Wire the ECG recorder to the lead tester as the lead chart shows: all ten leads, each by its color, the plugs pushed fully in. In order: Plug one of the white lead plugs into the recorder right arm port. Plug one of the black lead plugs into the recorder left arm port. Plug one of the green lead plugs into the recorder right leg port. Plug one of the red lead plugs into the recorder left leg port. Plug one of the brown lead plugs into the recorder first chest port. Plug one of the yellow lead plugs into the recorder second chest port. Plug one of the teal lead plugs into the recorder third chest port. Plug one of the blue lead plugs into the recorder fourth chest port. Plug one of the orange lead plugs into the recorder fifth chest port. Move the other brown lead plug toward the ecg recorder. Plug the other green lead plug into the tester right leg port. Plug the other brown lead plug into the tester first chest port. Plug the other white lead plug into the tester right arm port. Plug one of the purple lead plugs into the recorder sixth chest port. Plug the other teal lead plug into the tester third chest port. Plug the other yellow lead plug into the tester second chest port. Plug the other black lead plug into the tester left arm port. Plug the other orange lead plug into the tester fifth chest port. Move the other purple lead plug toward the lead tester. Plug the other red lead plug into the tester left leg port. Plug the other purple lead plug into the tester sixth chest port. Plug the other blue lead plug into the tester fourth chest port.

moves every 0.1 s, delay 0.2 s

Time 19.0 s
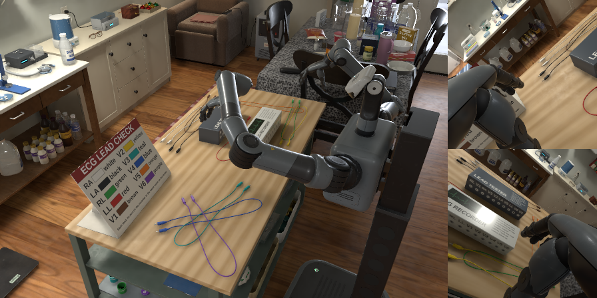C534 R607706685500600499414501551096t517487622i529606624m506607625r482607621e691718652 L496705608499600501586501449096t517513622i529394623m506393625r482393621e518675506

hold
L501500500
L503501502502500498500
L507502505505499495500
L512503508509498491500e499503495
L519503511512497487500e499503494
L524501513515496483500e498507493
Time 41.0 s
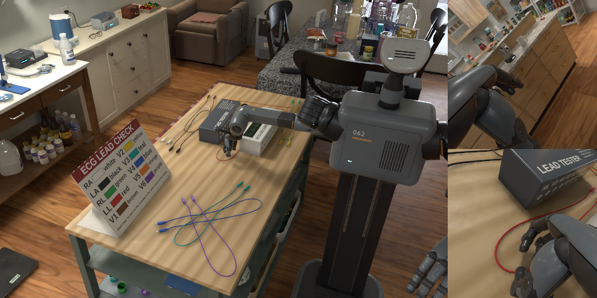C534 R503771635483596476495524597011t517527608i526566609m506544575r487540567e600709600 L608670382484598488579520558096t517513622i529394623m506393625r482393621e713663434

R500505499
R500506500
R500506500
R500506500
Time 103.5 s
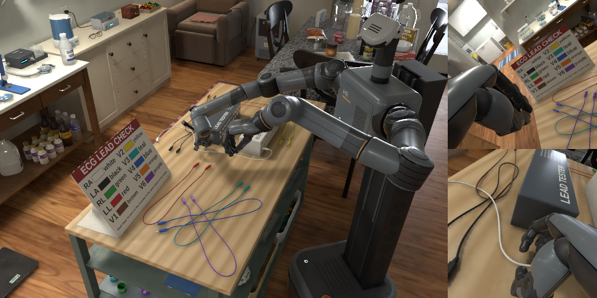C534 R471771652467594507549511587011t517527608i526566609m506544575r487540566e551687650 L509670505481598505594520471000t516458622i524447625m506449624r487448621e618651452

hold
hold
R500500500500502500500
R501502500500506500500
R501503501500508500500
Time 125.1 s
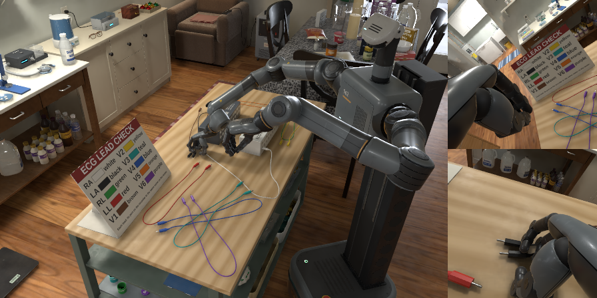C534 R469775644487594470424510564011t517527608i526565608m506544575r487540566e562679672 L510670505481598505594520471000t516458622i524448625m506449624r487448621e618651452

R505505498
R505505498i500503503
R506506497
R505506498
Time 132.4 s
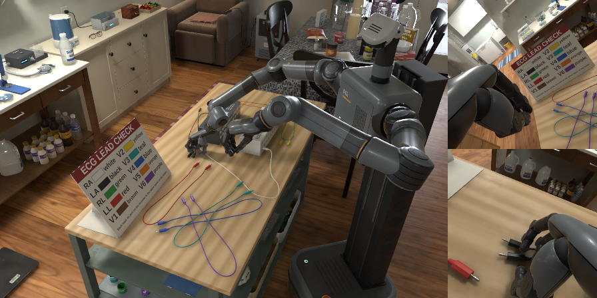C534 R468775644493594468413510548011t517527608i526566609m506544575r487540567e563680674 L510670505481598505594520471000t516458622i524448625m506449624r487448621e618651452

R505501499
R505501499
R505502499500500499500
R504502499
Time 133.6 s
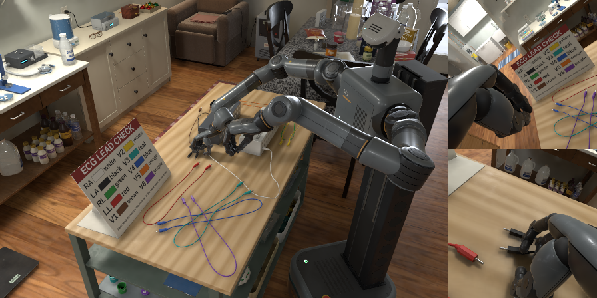C534 R474775643493594468413510549010t517527608i526564608m506544575r487540567e565678676 L510670505481598505594520471000t516458622i524448625m506449624r487448621e618651452

Ri500503503
hold
R502508499i500504503
R503511499
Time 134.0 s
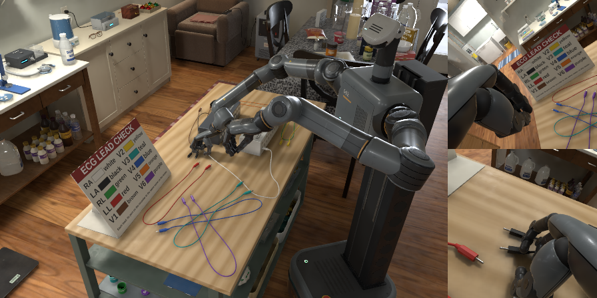C534 R474775643492594468413509549010t517527608i526564608m506544575r487540567e565678676 L510670505481598505594520471000t516458622i524448625m506449624r487448621e618651452

R503513499500501498500
R500501500500500499500
Ri500505504
R498502500
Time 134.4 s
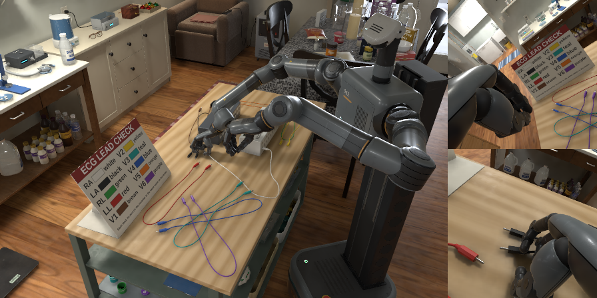C534 R474775643492594468414509549011t517527608i526565608m506544575r487540567e565678676 L510670505481598506594520471000t516458622i524448625m506449624r487448621e618651452

hold
Ri500502502
Ri500502501
hold
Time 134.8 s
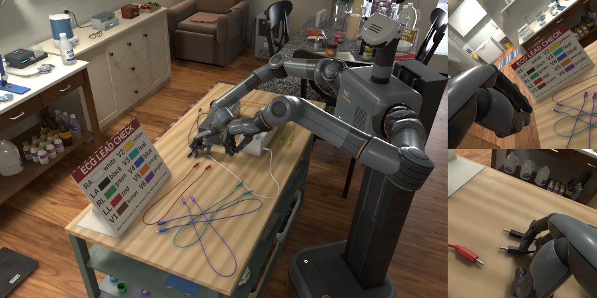C534 R474774643492594468413509549012t517527608i526567610m506544575r487540567e565677676 L510670505481598505594520471000t516458622i524448625m506449624r487448621e618651452

Ri500501500
R501503500500500499500t500502500i500497500
R501502500500500498500t500505499i499494499
R501502500500501497500
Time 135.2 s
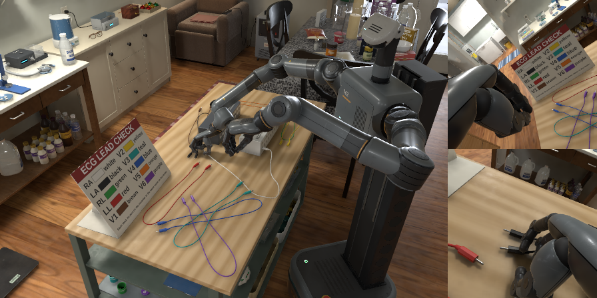C534 R474775643492595468413509549011t517527608i526566610m506544575r487540567e565677676 L510670505481598505594520471000t516458622i524448625m506449624r487448621e618651452

Rt500503500i500495500
Ri500496500
Rt500501500i500496500
Rt500502500i500495500
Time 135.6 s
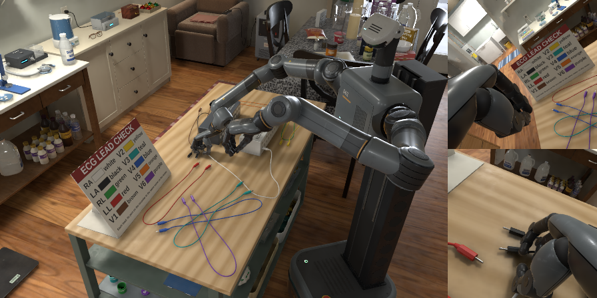C534 R474775643494595469414511549004t517531607i525560608m506544575r487540567e565677676 L510670505481598505594520471000t516458622i524448625m506449624r487448621e618651452

Rt500504500i500495500
Rt500504500i500495500
Rt500504500i500496500
Rt500504500
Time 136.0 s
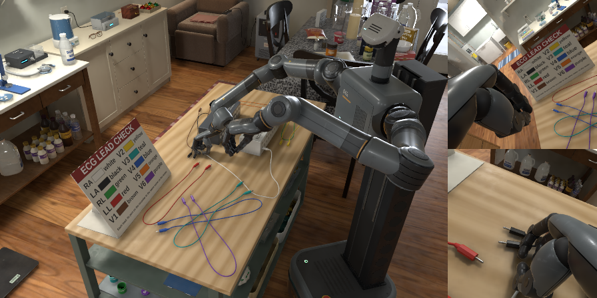C534 R474775643495595468414512549000t517534608i525553609m506544575r487540567e565678676 L510670505481598505594520471000t516458622i524448625m506449624r487448621e618651452

Rt500504500
Rt500505500
Rt500501499i500498499
Rt501502498i500497498m500500497r500500498
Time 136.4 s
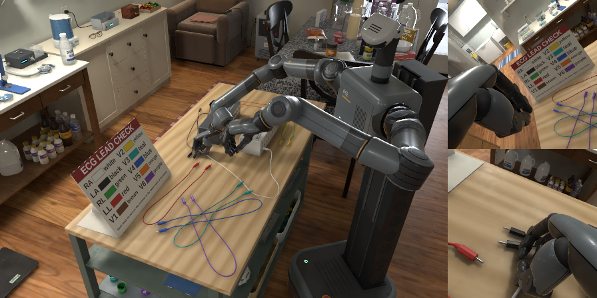C534 R474775643495595468414512549000t517538608i524551609m506544575r487540567e565678676 L510670505481598505594520471000t516458622i524448625m506449624r487448621e618651452

Rr500500497
R500500500500500501500t500499499i500502499m500500498r500500498
R500500500500499502500t500493501i501510501m500500501r500500501
Rt500489501i501514501m500500503r500500502
Rt500490501i501512501r500500502
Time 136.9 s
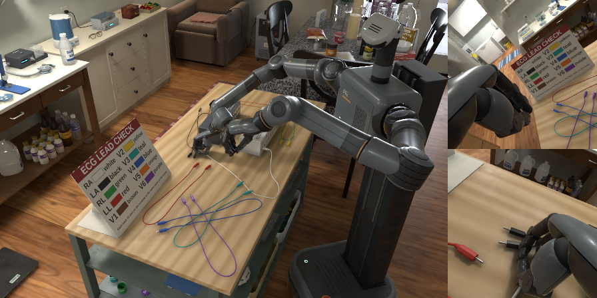C534 R474775643494595468414511549000t517539607i524551608m506544572r487540564e565678676 L510670505481598505594520471000t516458622i524448625m506449624r487448621e618651452

Rt500494500
hold
hold
R500499500
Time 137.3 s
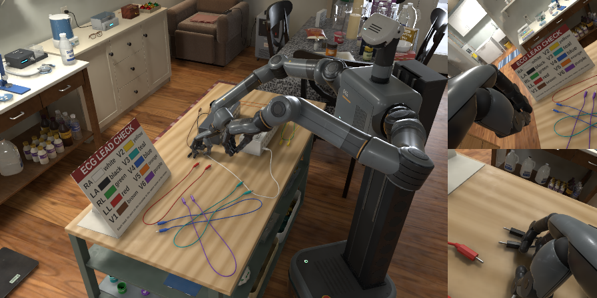C534 R474775643493595468413510549010t517528608i526565609m506544575r487540566e565678676 L510670505481598505594520471000t516458622i524448625m506449624r487448621e618651452

R500497500
R501495500
R502492500
R503489499
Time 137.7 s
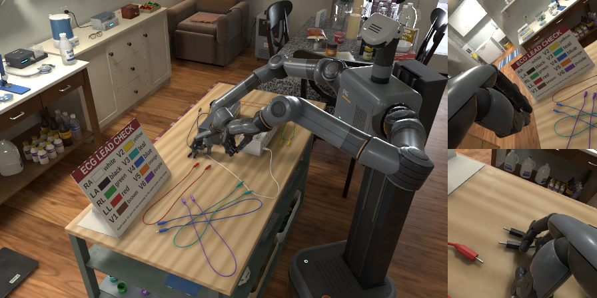C534 R474775643493595468413510549010t517527608i526565609m506544575r487540566e565677676 L510670505481598505594520471000t516458622i524448625m506449624r487448621e618651452

R506489498
R508491498
R505495499
hold
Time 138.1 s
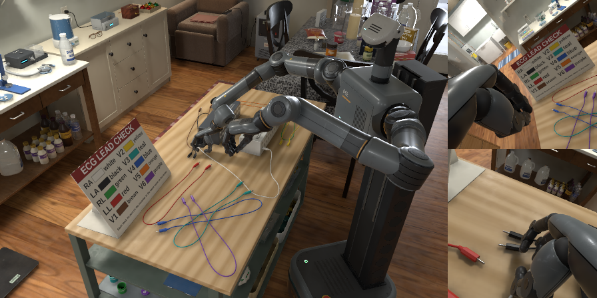C534 R475771643493595468413510549011t517527608i526565609m506544575r487540566e567674678 L510670505481598505594520471000t516458622i524448625m506449624r487448621e618651452

hold
hold
hold
R499486500
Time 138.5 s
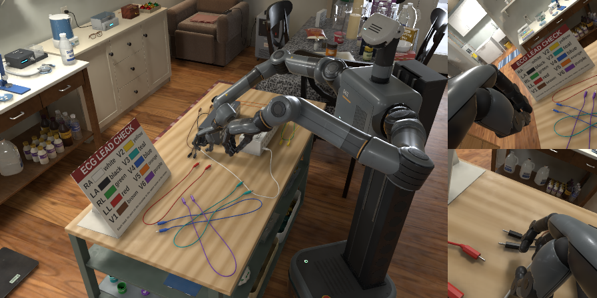C534 R477769642493595468413510549011t517527608i526565609m506544575r487540566e567673679 L510670505481598505594520471000t516458622i524448625m506449624r487448621e618651452

R495474501
R485482502500499500500
R478501503500497500500
R482519501
